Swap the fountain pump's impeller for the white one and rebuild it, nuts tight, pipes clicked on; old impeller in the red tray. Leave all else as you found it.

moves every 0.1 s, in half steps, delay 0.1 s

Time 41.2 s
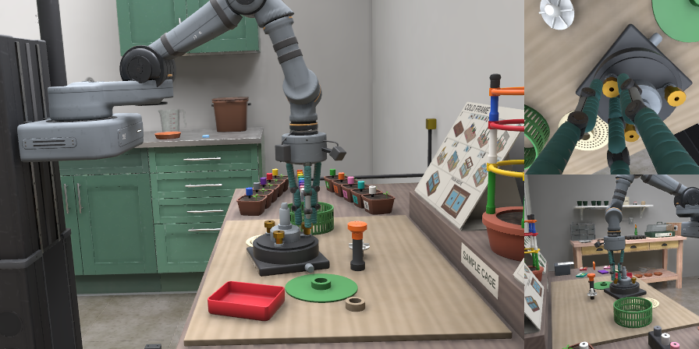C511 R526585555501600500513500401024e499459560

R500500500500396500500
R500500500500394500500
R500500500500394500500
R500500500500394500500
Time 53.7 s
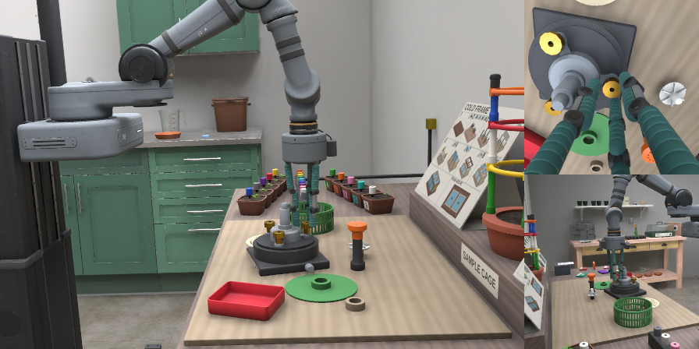C511 R526585555501600500552500586030e501457556

R500502500500608500500
R500500500500608500500
R500500500500608500500
R500500500500610500500
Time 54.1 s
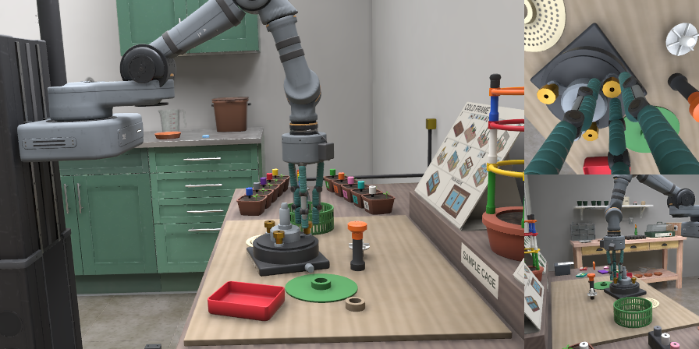C511 R526585555500600500598500521030e501457557

R500500500500610500500
R500500500500608500500
R500500500500608500500
R500500500500608500500
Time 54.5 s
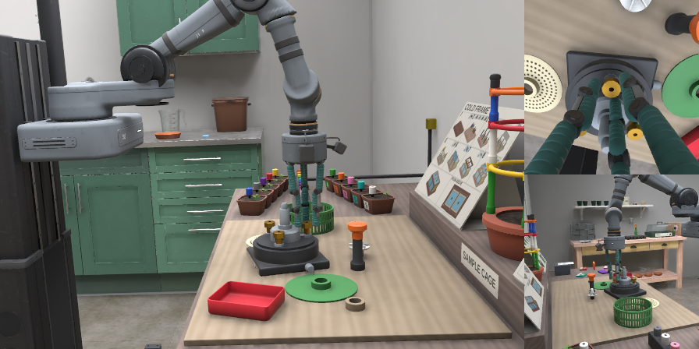C511 R526585555501600500582500442030e500458558

R500502500500584500490
R500502500499542502500
hold
hold
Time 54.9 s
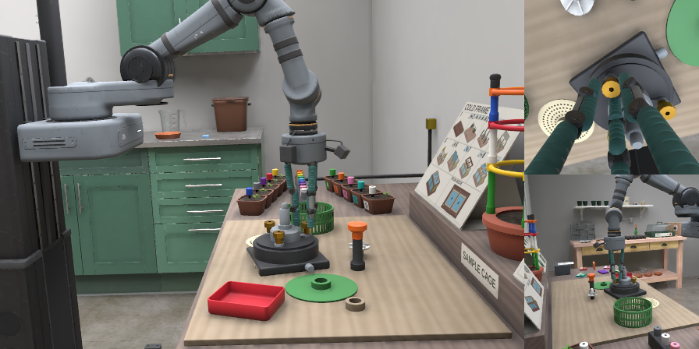C511 R526585555500600500535500406026e499459559

R500500500498474499500
R500500500498434499500
R500500500500406500495
R500500500500396500500
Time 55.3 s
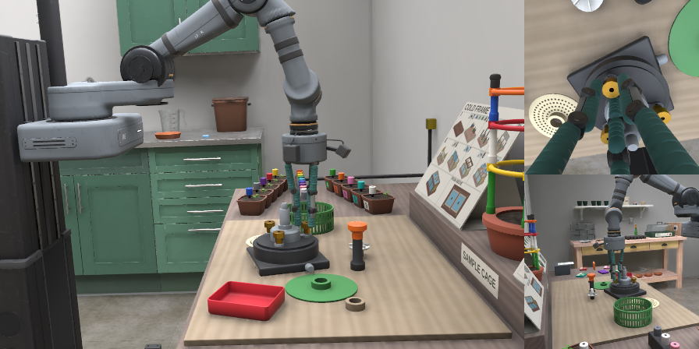C511 R526585555500600500555499417024e500458560

R500500500500396500500
R500500500500396500500
R500500500500396500500
R500500500500398500500
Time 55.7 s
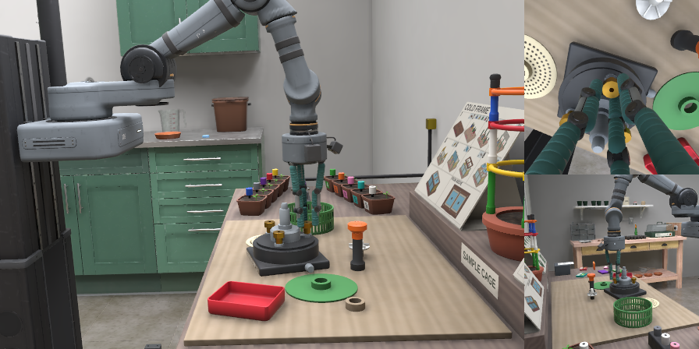C511 R526585555501600500598499481024e501458558

R500500500500398500500
R500500500500396500500
R500500500500396500500
R500500500500396500500
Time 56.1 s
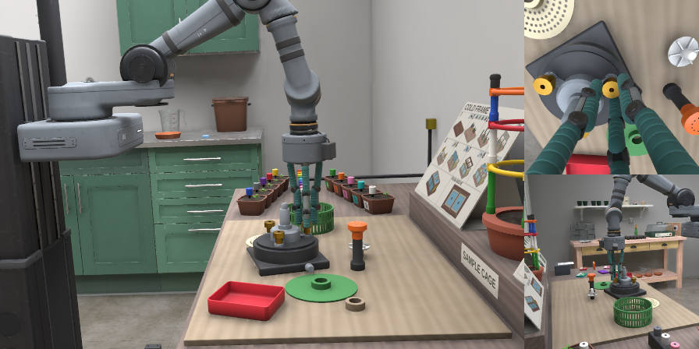C511 R526585555501600500584499555024e501457557

R500500500500396500500
R500500500500396500500
R500500500498396499500
R500500500498396499500
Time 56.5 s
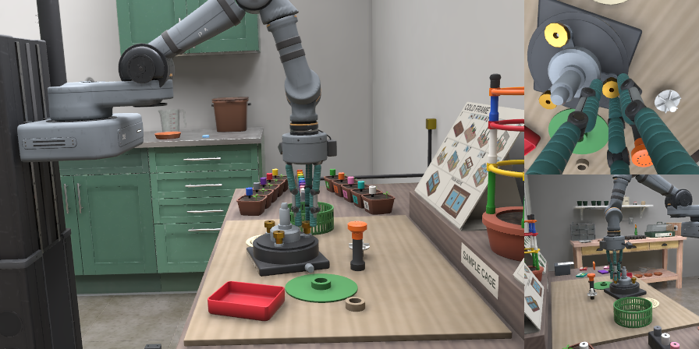C511 R526585555500600500520500598024e501457555

R500498500500396500500
R500498500500396500500
R500498500500420500500
R500496500500462500500
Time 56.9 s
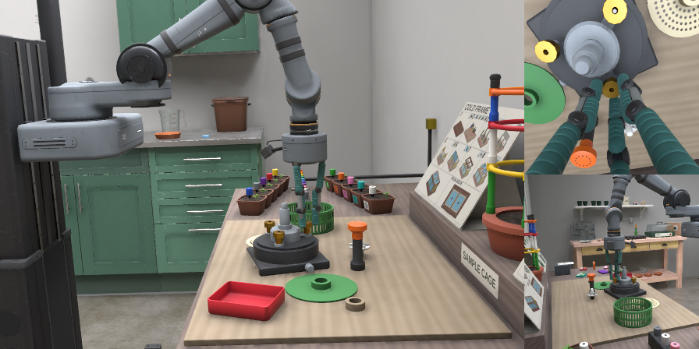C511 R526585555500600500445500584024e501457554

hold
R500494500
hold
hold
R500496500500488500500
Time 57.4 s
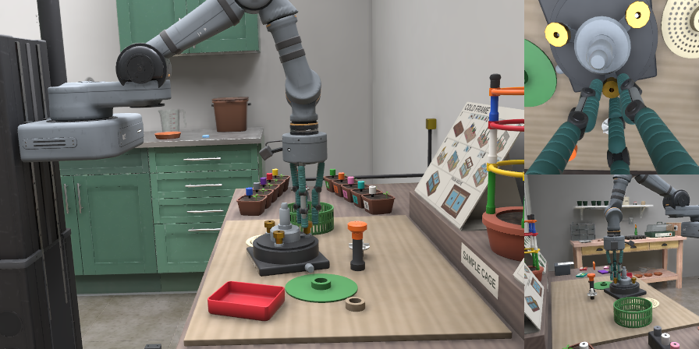C511 R526585555500600500432500573024e501457554

R500496500500474500500
R500496500500470500500
R500498500500470500500
R500498500498470499500
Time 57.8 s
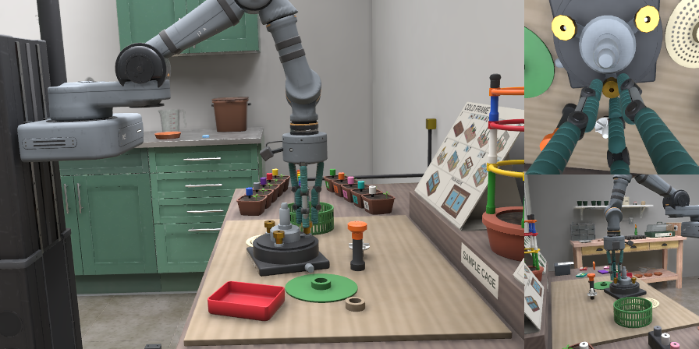C511 R526585555500600500422500562024e501458554

R498500499498464499500
R498502499500444500500
R498500499500422500500
R500500500500410500500
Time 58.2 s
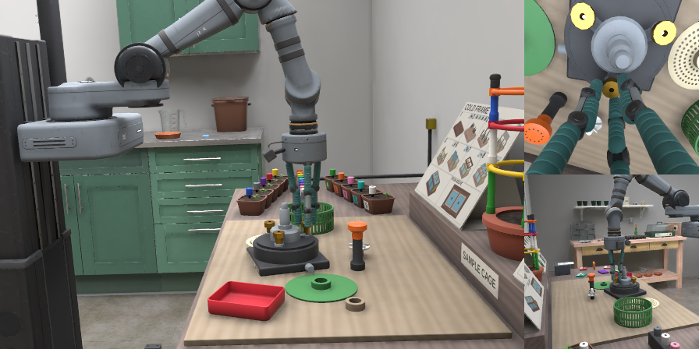C511 R526585555501600500406501534024e500458553

R500500500500408500500
R500500500499408502500
R500500500500408500500
R500500500500408500500
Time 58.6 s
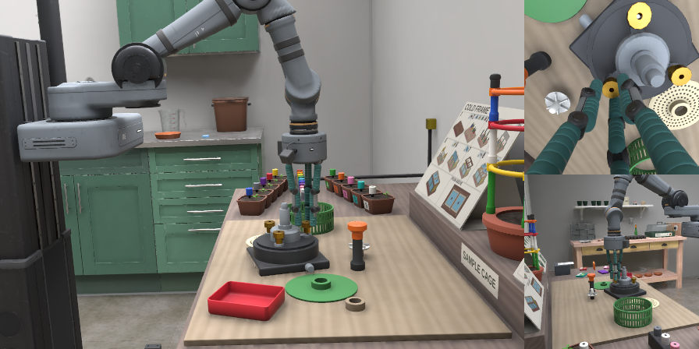C511 R526585555500600500406500467024e500458553

R500500500500408500500
R500500500500408500500
R500498500500414500500
R500496500500446500500
